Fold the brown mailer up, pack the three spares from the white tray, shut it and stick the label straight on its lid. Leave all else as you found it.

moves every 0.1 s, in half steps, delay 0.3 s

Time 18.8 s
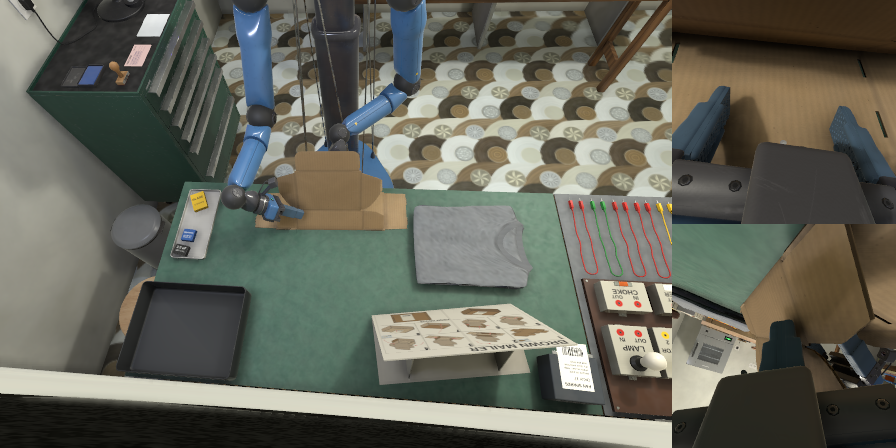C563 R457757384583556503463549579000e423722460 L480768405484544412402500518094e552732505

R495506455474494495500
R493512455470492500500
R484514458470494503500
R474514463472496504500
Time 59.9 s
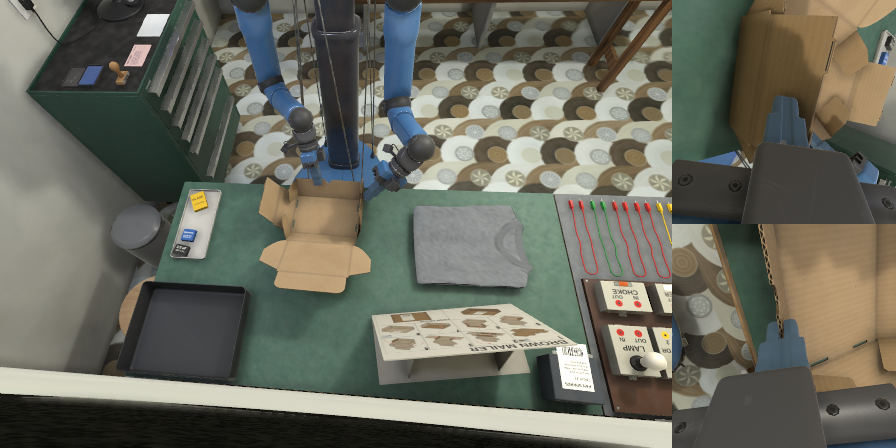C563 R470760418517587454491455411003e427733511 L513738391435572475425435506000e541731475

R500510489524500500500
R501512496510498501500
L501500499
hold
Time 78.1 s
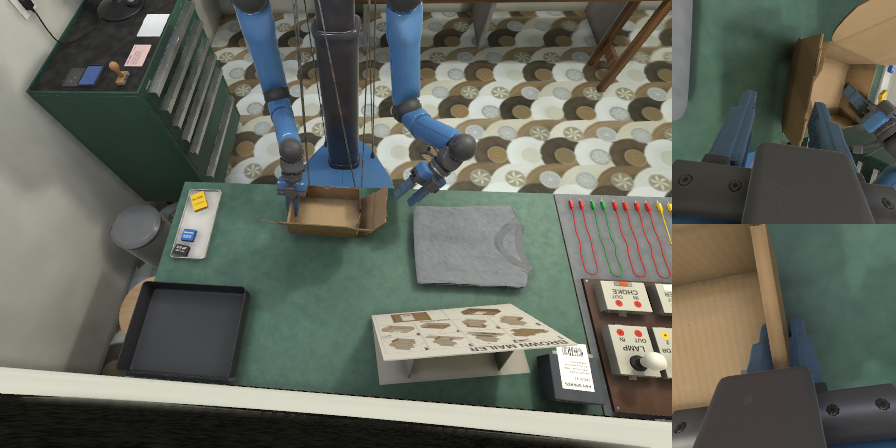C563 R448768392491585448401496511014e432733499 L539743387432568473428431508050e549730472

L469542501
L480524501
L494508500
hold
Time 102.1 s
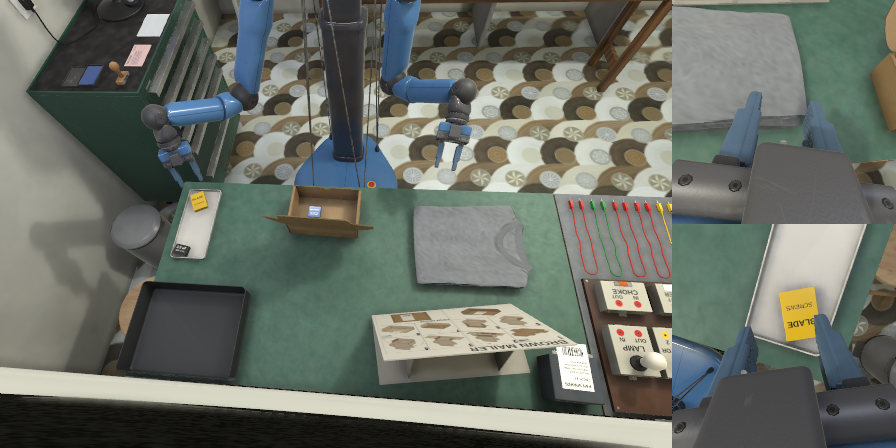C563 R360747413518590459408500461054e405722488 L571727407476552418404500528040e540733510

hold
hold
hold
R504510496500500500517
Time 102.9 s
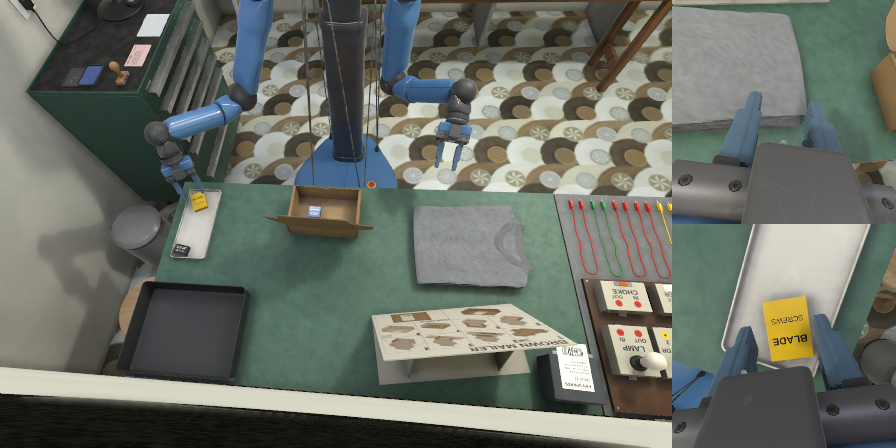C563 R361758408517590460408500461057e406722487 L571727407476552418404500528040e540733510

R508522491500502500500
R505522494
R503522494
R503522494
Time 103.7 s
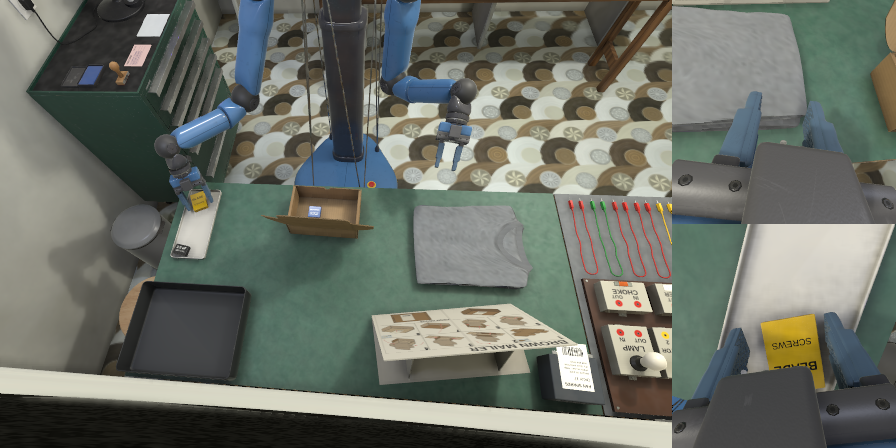C563 R364768404516590459407500462071e408723487 L571727407476552418404500528040e540733510

hold
R501500501500500500460
R501500501500500500460
R500498500500500500460
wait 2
R500500500500500500460
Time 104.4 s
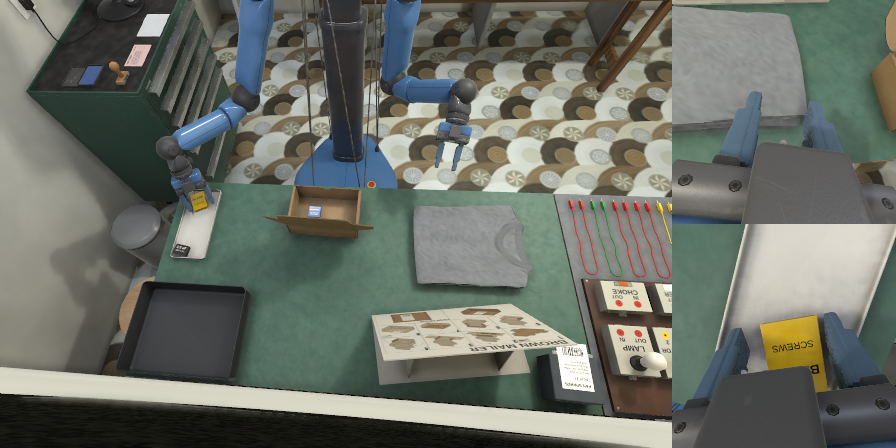C563 R364769404516590459407500462071e408723487 L571727407476552418404500528040e540733510

R500500500500500500490
R500500500500500500490
R500500500500500500490
hold
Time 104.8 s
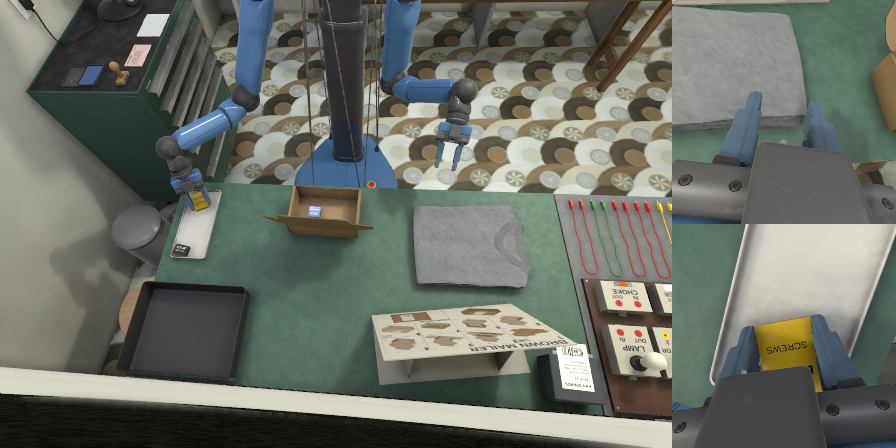C563 R364768404516590459407500462049e408723487 L571727407476552418404500528040e540733510

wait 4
R499478504
R498452509
R496436513
R496428516500500500500
R511422518500502500500
R532426516500504500500
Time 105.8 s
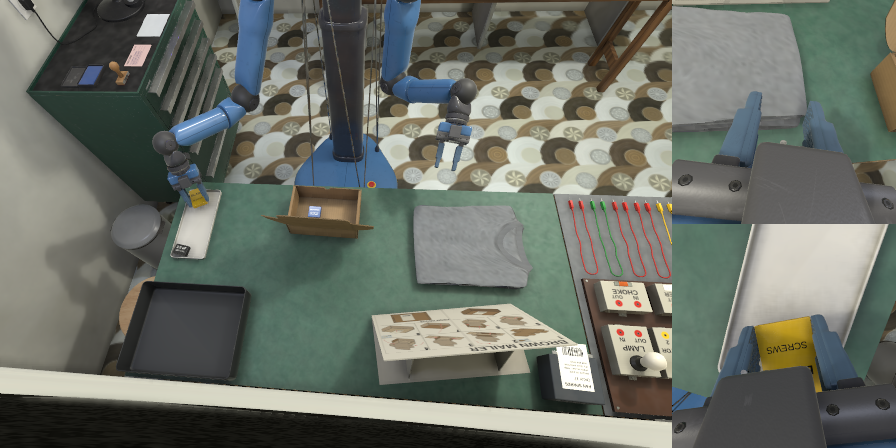C563 R363758406516590459407500463049e407723487 L571727407476552418404500528040e540733510

R565452506500508500500
R593480493501510499500
R606492486501512499500
R606496486500512500500
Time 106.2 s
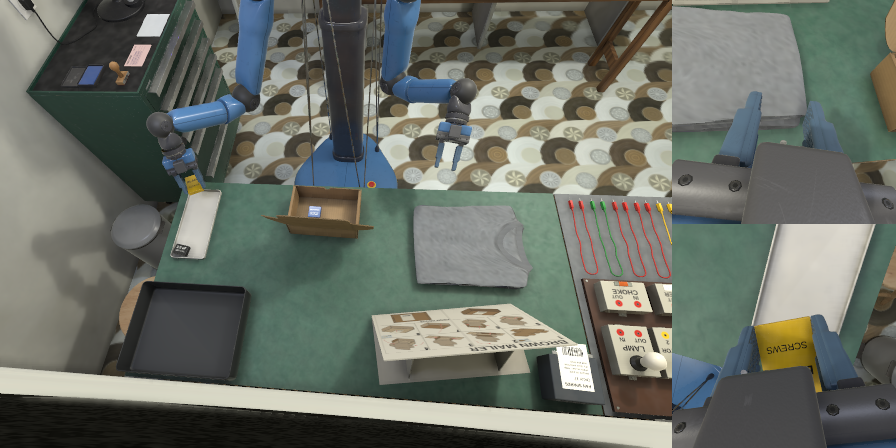C563 R370745409514590458406499466049e410724488 L571727407476552418404500528040e540733510

R604498485499510499500
R604496485499510499500
R603496486499512499500
R604496487500512500500
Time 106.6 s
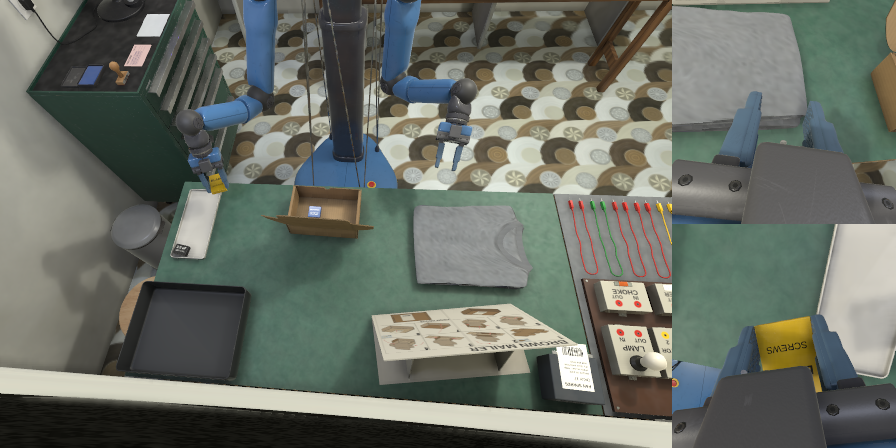C563 R393744405510590458403499475049e422728492 L572727407476552418404500528040e540733510

R603496486501510499500
R603496486500510497500
R603496486499512499500
R600496486500510500500
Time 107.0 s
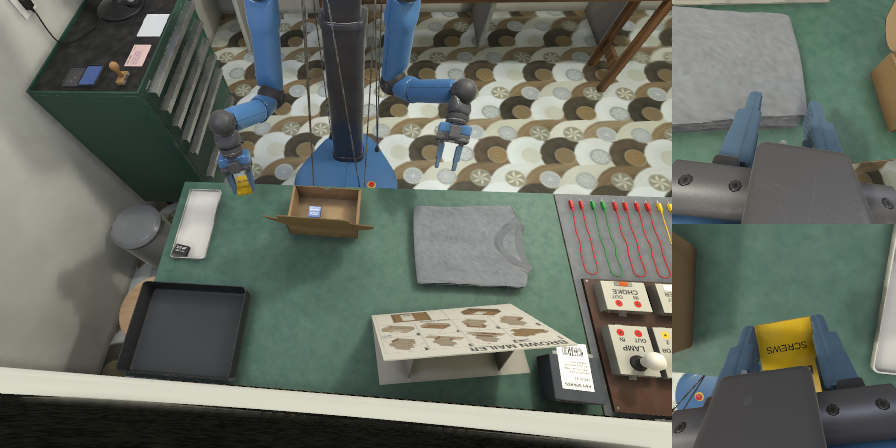C563 R416743403506590457401499483049e430730495 L571727407476552418404500528040e540733510

R597496486500510500500
R596496488499510499500
R596498488499510499500
R596496488501510499500
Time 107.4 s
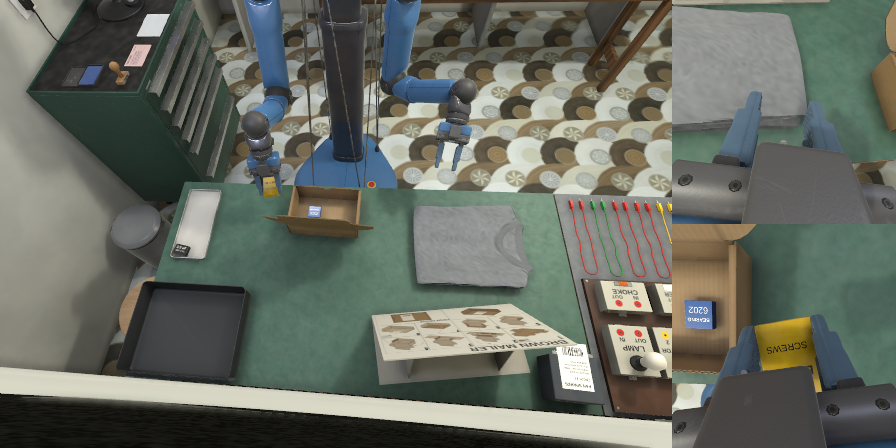C563 R438743400503590456400499492049e436730494 L571727407476552418404500528040e540733510

R597496486501510499500
R597496486500510500500
R596496485500510500500
R594498486499510499500
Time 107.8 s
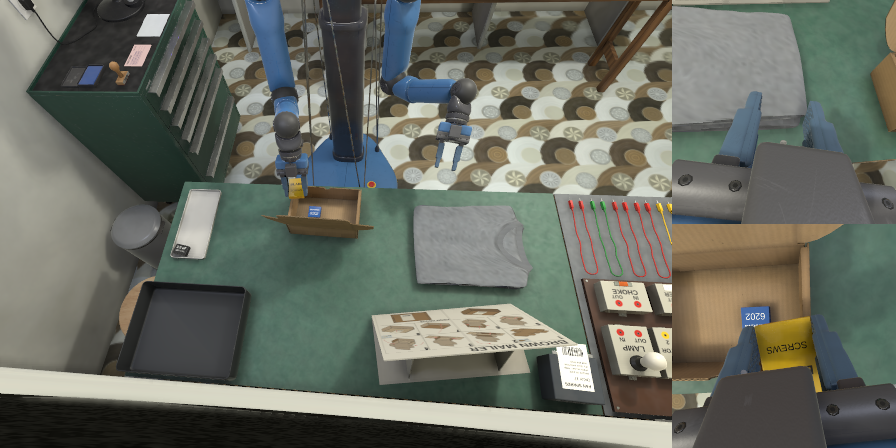C563 R460742397499590456400500500049e443729490 L571727407476552418404500528040e540733510

R584512485499510499500
R569526485500508500500
R542542484
R519554485500502497500
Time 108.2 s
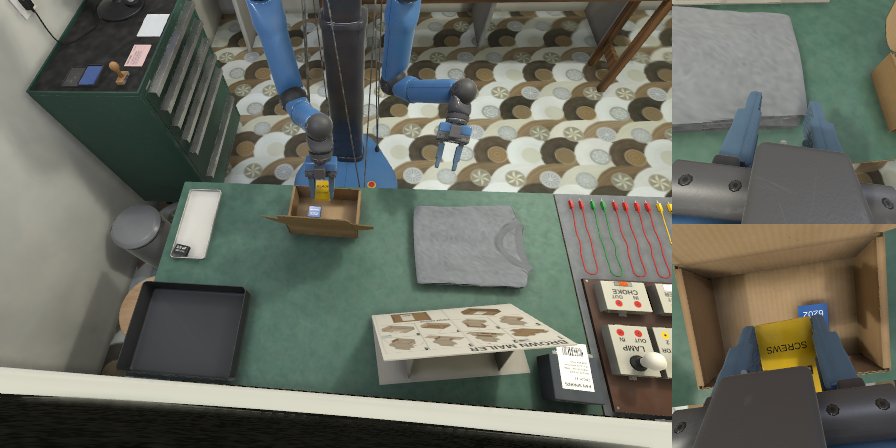C563 R480743394496590456400499509049e452725484 L571727407476552418404500528040e540733510

R507558487
R500554489500500500500
R495548490
R497542492
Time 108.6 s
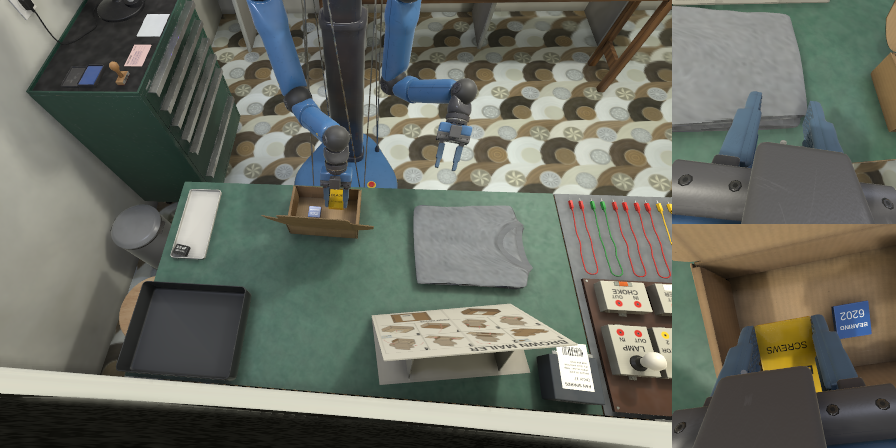C563 R486754390495590457401500511049e454725483 L571727407476552418404500528040e540733510

R498536493
R500532494
R500528494
R498522496
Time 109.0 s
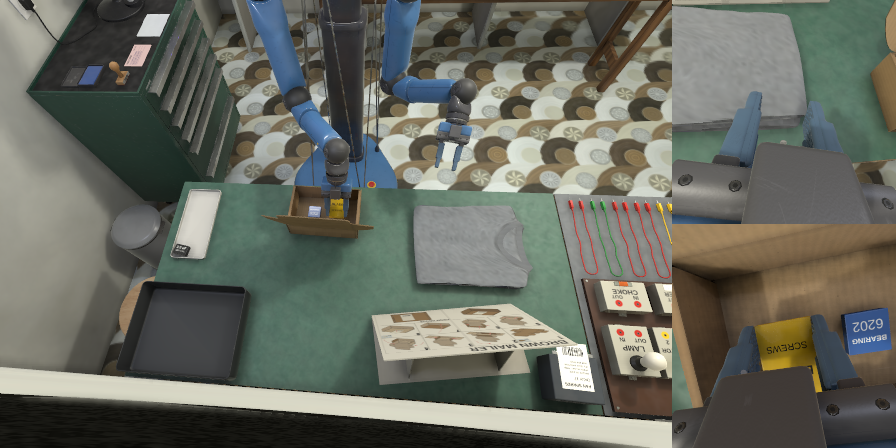C563 R486764388495590457401499511049e453725484 L571727407476552418404500528040e540733510

R499512499
hold
hold
R500502500500500500515
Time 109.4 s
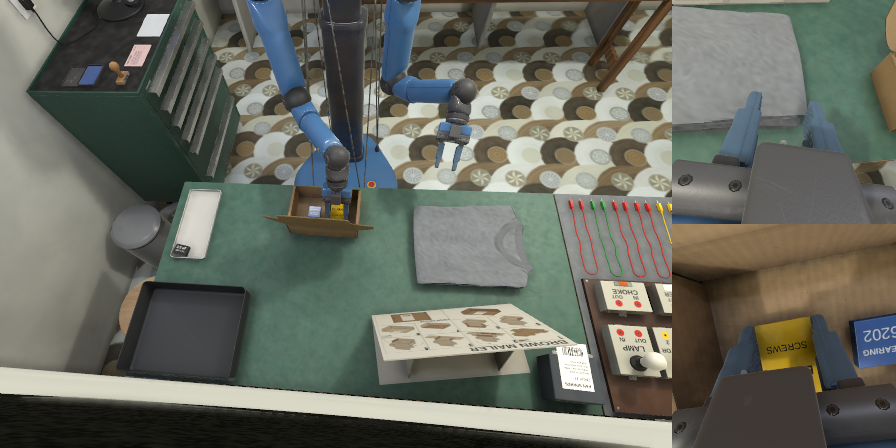C563 R486769387495590456401500511049e453725484 L571727407476552418404500528040e540733510

hold
hold
hold
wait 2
R500488503497500500500
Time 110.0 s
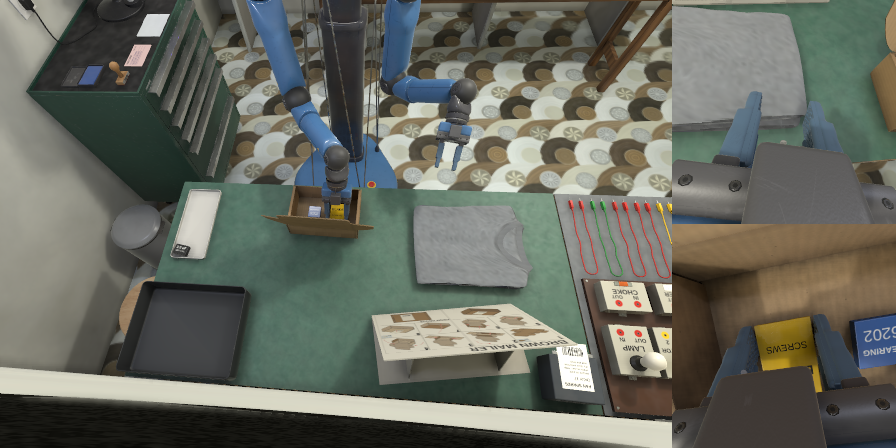C563 R486769387495590456401500511064e453725484 L571727407476552418404500528040e540733510

R499468504494500500500
R500452506493500502500
R500442508490500502500
R502434513487500502500
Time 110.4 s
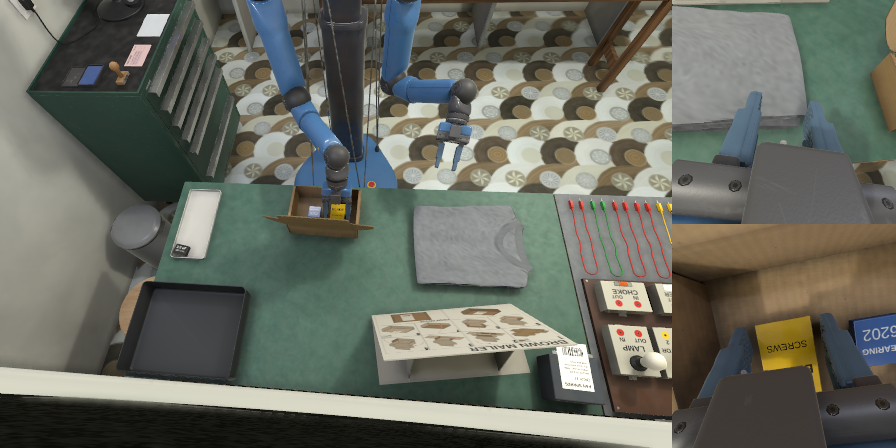C563 R486764388495589454401500511064e453725485 L571727407476552418404500528040e540733510

R502426515485500502500
R491422516485500502500
R470424518485500502500
R441442514489502500500
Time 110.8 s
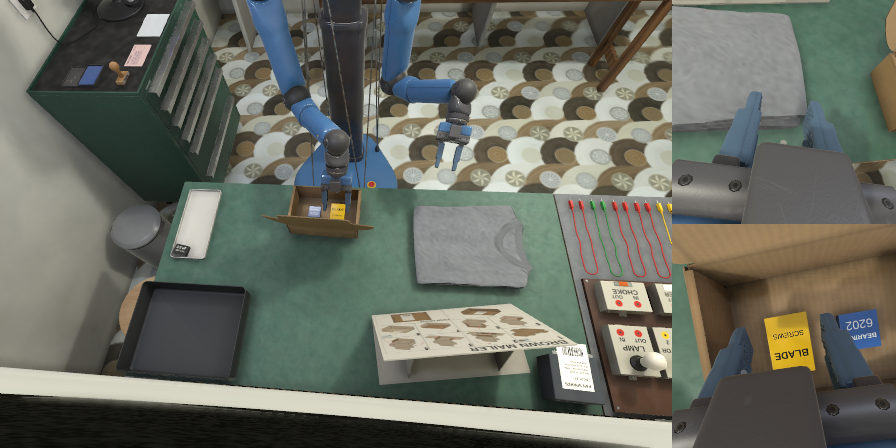C563 R486751390494584446401500511064e453727488 L571727407476552418404500528040e540733510

R413470509497504500500
R395488504501504501500
R390494504503504500500
R393494504504504498500
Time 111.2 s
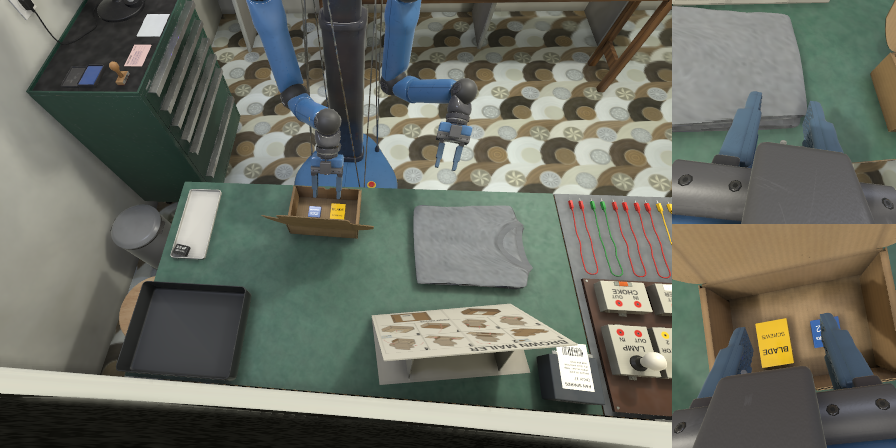C563 R471739393493580440401500513064e448729492 L571727407476552418404500528040e540733510

R393494504504504501500
R393496504504504501500
R391496506503504500500
R391496503503504500500
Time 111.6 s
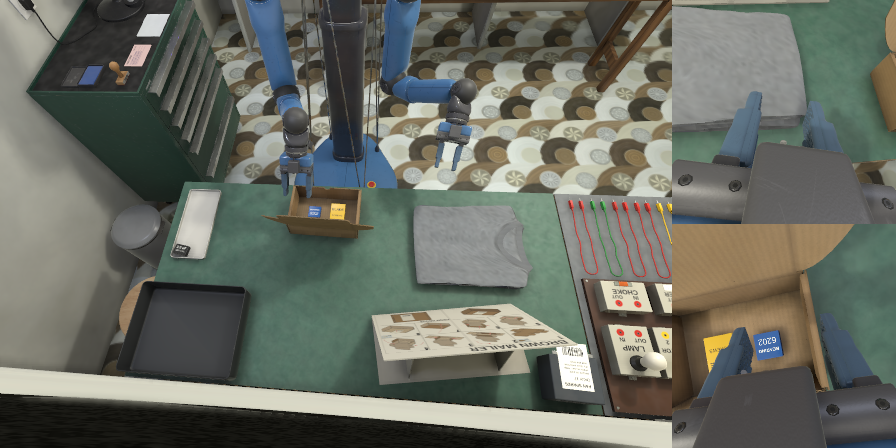C563 R447738394491582443401500515064e441730495 L571727407476552418404500528040e540733510

R391498497506504500500
R393500489506504500500
R396504480506504500500
R398508472506504500500
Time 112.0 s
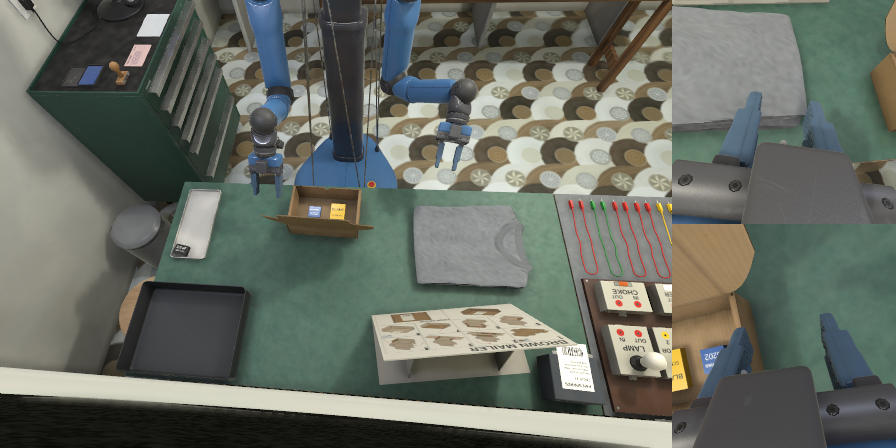C563 R423737394491584446402501517064e435730494 L571727407476552418404500528040e540733510

R397508467506504500500
R397508467506504500500
R398508466506504500500
R398508466506504500500
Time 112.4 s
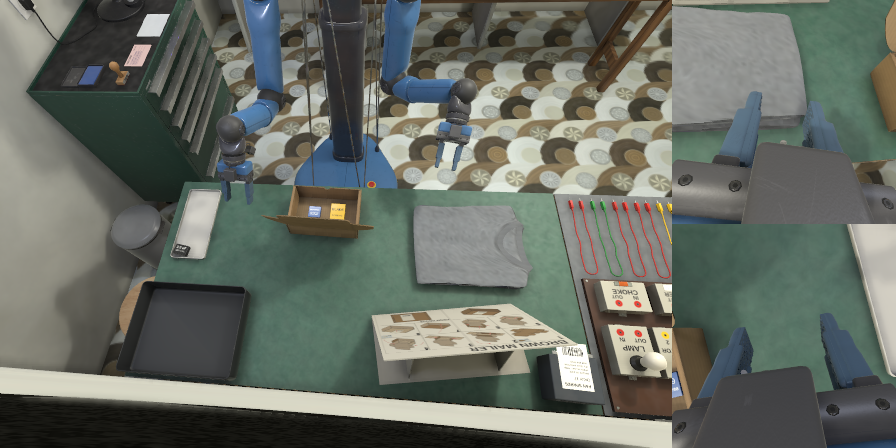C563 R400739387490586450402501520064e427727486 L571727407476552418404500528040e540733510

R400508467506504500500
R400510467506504500500
R401510466506504500500
R411520464
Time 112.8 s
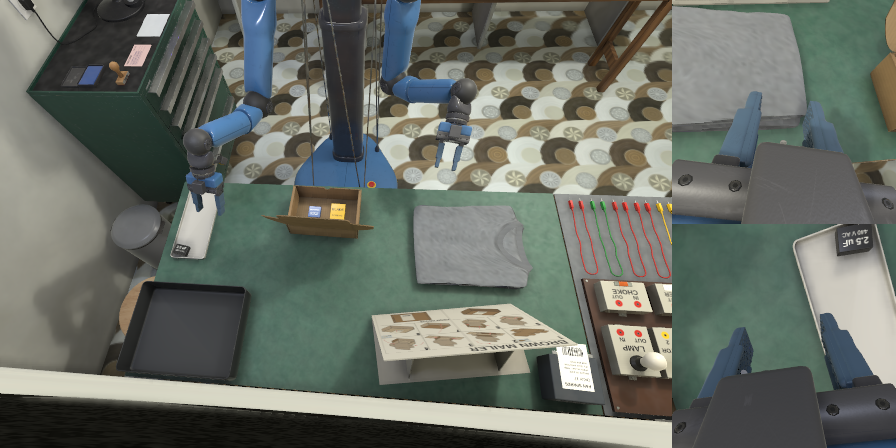C563 R381741381490588454402500522064e417720475 L571727407476552418404500528040e540733510

R432536462503502500500
R456552462
R477562463
R493552472
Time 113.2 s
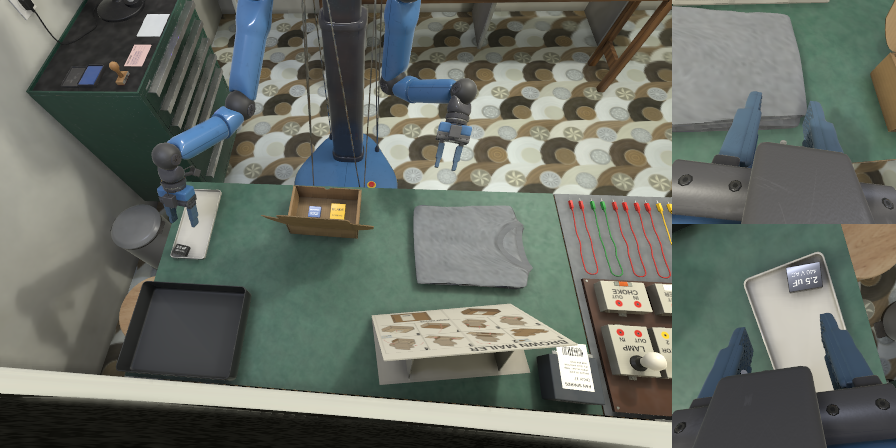C563 R360748372490590457403501524064e406711466 L571727407476552418404500528040e540733510

R502524486
hold
hold
hold
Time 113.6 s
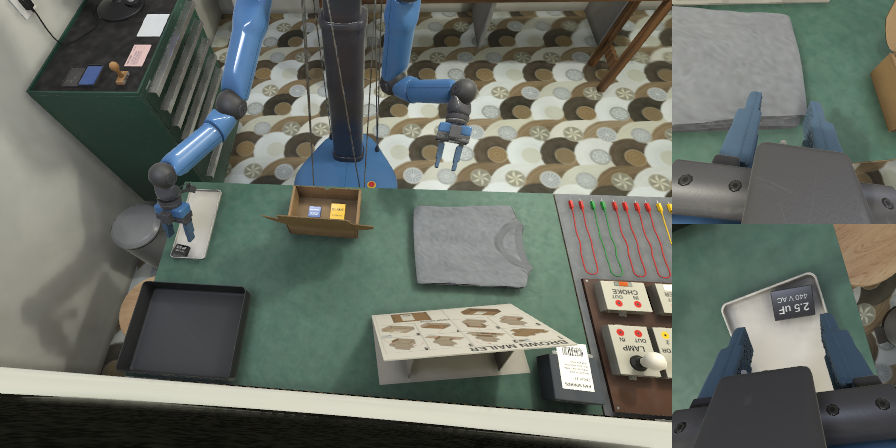C563 R358756367490590457403500524064e404706461 L571727407476552418404500528040e540733510

hold
hold
R501500499
hold
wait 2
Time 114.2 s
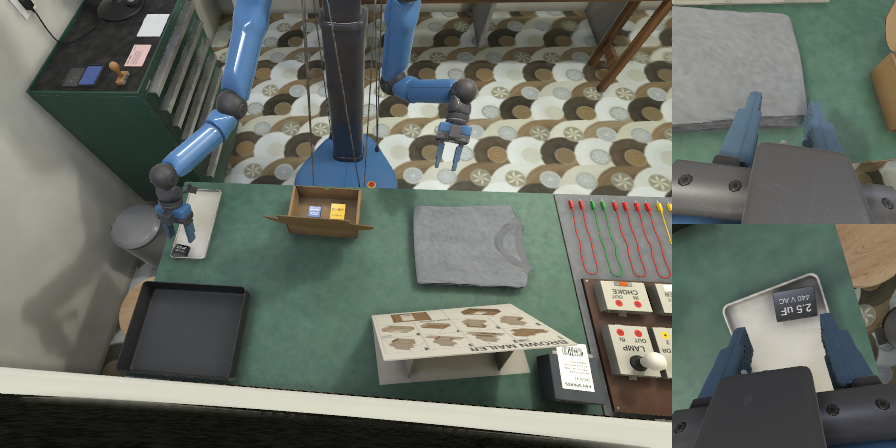C563 R358756367489590457403500524064e404706462 L571727407476552418404500528040e540733510

R494508495501502501496
R487516488
R487518485500502500500
R488516489
R491518492
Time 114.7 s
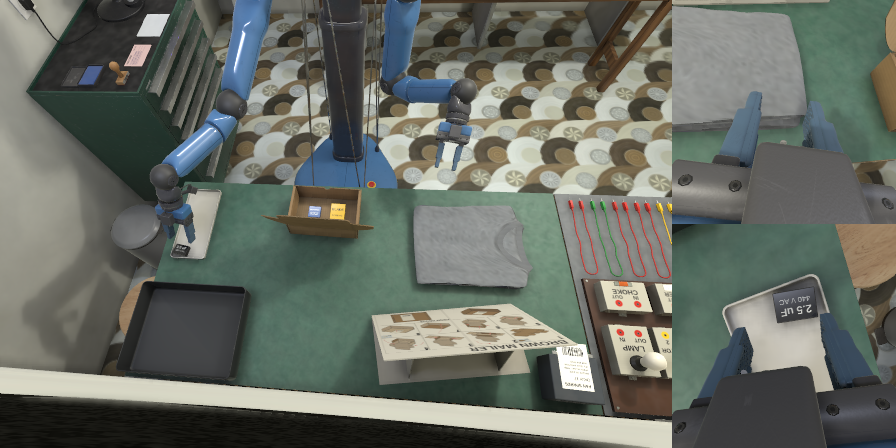C563 R357758365489590458403499525064e403704460 L571727407476552418404500528040e540733510

R493518493
R497518494
R498516496
R500518497
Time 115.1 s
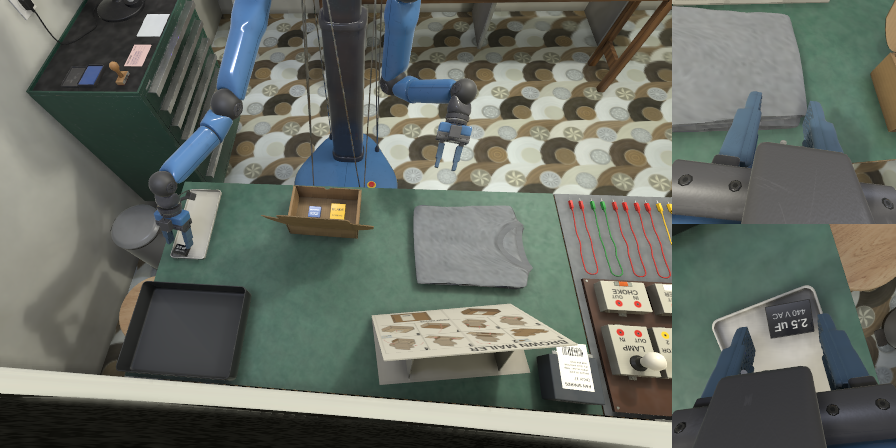C563 R355762363489590458403500525060e401701457 L571727407476552418404500528040e540733510

R500518497
R504510496
R510502495
R511500497
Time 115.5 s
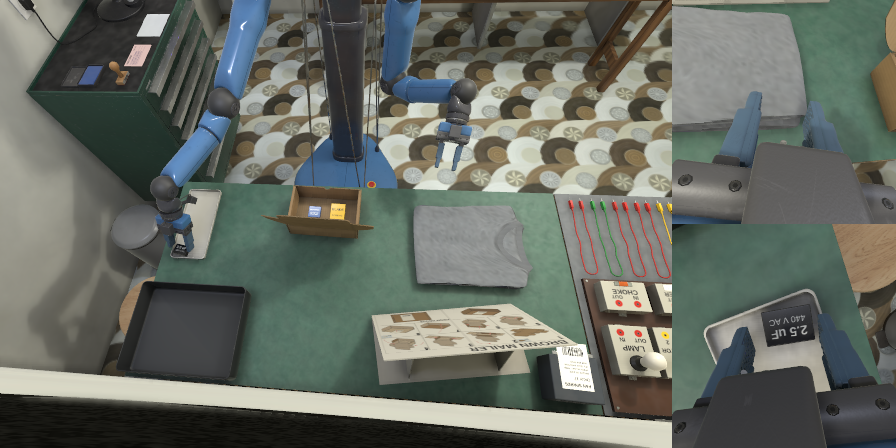C563 R355766362489590458403500526060e401698455 L571727407476552418404500528040e540733510

R510498498
R510498498
R510500498
R506504500
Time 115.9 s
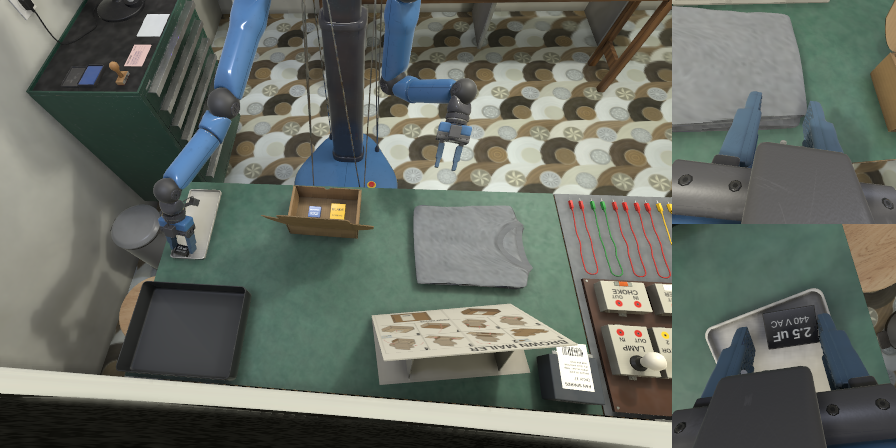C563 R357767362488590458403500526060e402699455 L571727407476552418404500528040e540733510

R499508501
R496508502
R494506500
R496504502
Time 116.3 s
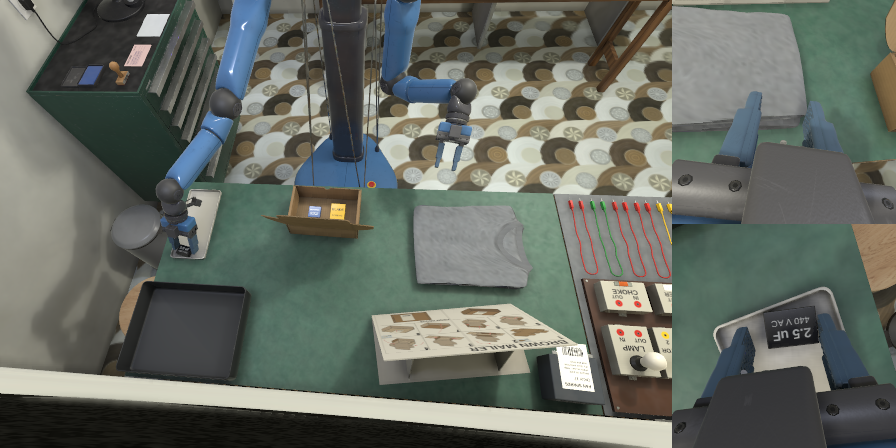C563 R358767361488590458403500526060e402699455 L571727407476552418404500528040e540733510

hold
hold
hold
hold
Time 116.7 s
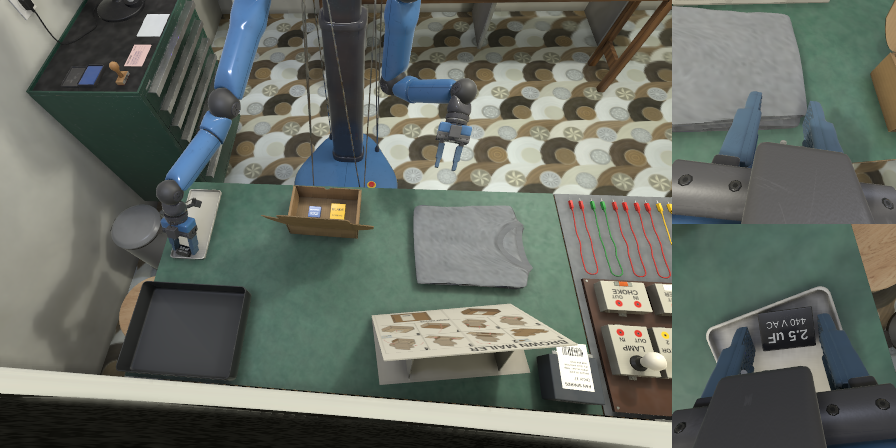C563 R357769362488590458403500525060e402698455 L571727407476552418404500528040e540733510

hold
hold
R499498501
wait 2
R500500500
R500500500500502500460
R500498500500500500460
R500500500500500500460
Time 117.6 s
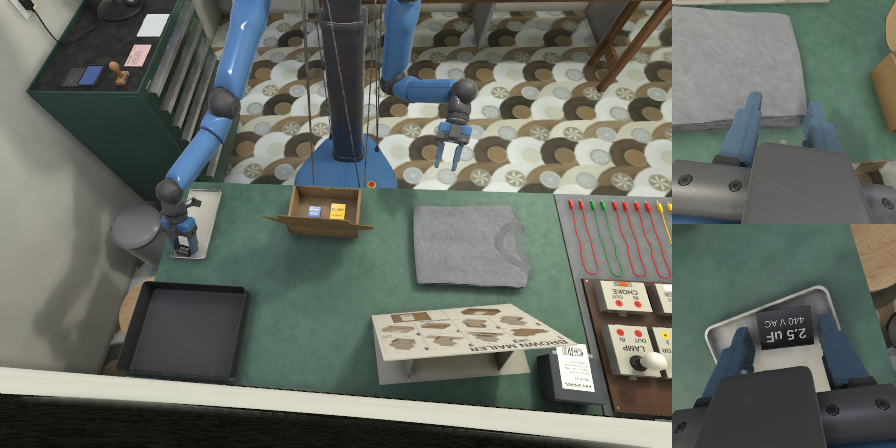C563 R357768362488590458403500526060e402699455 L571727407476552418404500528040e540733510

R500500500
R500498500500500500460
R500498500500500500490
R500498500500500500490
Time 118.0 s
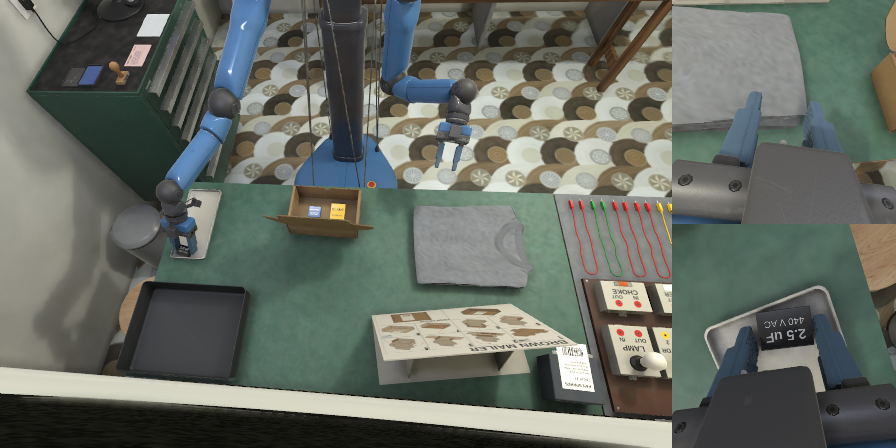C563 R357769362488590458403500526046e402698455 L571727407476552418404500528040e540733510

R500500500500500500490
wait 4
R502476504
R503450508
R505436513
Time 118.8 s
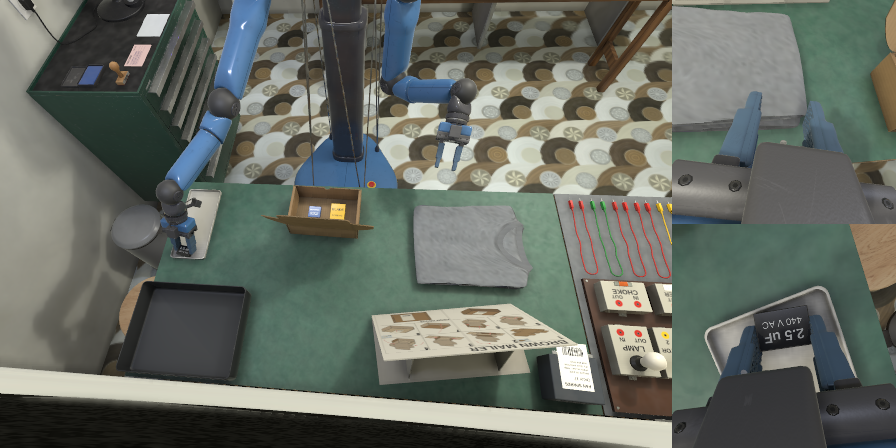C563 R357769362488590458403500526046e402698455 L571727407476552418404500528040e540733510

R508430518
R521426527
R535428535
R562446539500498500500
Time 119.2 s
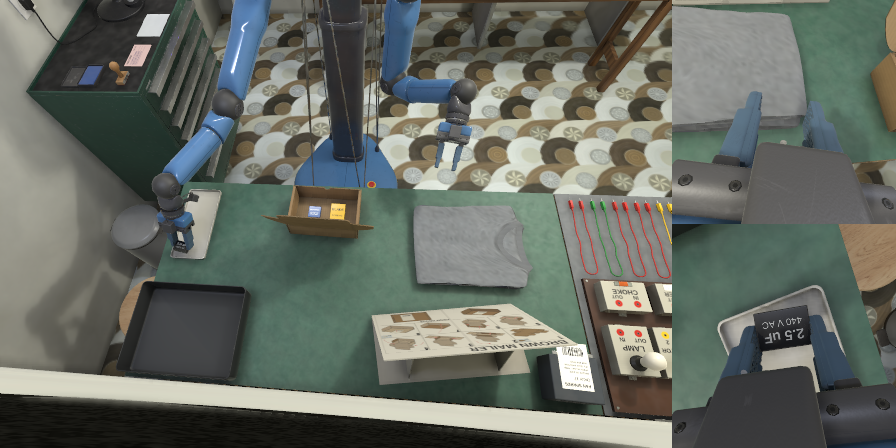C563 R358758364488590458403500526046e404704459 L571727407476552418404500528040e540733510

R585468540500496500500
R596482540500496500500
R599486540499496499500
R599490540499496499500
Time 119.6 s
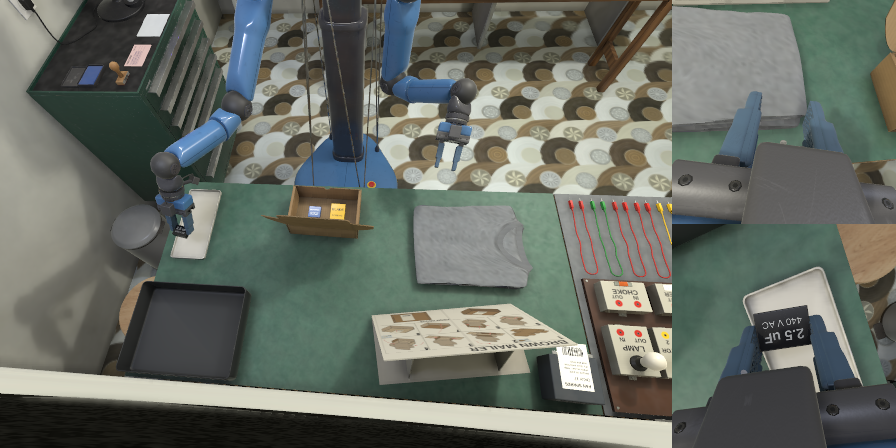C563 R368744371488590457403499525046e411713467 L571727407476552418404500528040e540733510

R599490540
R598488539500496500500
R599488540
R599488540499496499500
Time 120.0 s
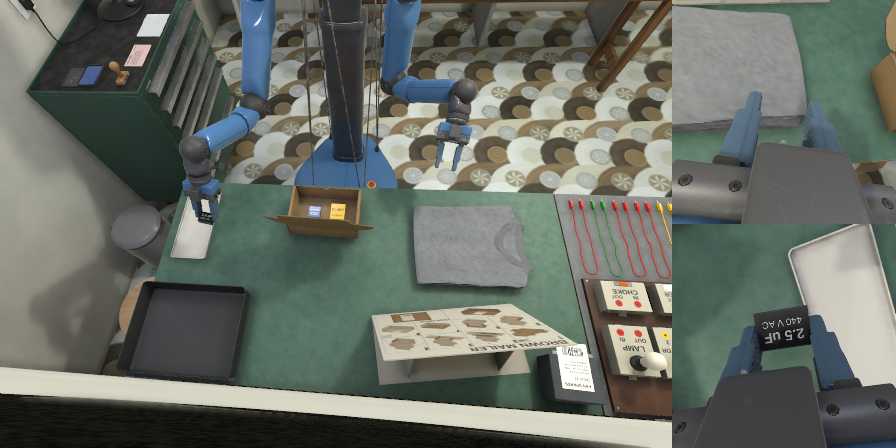C563 R392740382489589456403500523046e422722476 L571727407476552418404500528040e540733510

R598490539497496500500
R600494530500496500500
R601496520501496499500
R601502506501494499500
